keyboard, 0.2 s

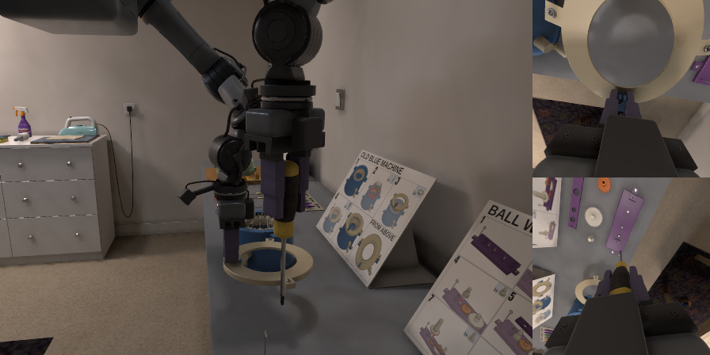R 25 152 491, 0 100 0, -74 0 -67, 30. L -70 339 752, 0 100 0, 17 0 -99, 15. Base. Camera 473, 0 23 97, 100 -1 0

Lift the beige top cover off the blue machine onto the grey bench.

R> x30 L> f37 s2 x15
